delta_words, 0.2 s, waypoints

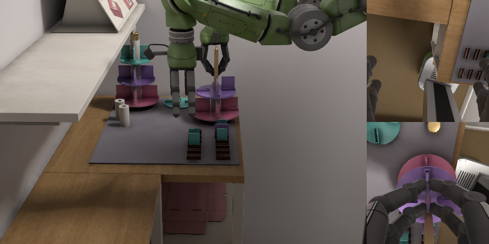R 97 558 1834, 2 100 -2, 100 -2 7, 0, tips 18 -7 146, 18 7 146, -18 7 146, -18 -7 146. L -7 489 1351, 0 100 0, -6 0 100, 126, tips 18 74 147, 18 -74 147, -18 -74 147, -18 74 147. Base. Camera 721, 0 37 93, 100 1 0

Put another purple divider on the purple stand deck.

R down 4 tipaway 0t500512494i500482491m500482491r500518490 L right 0 B500500500
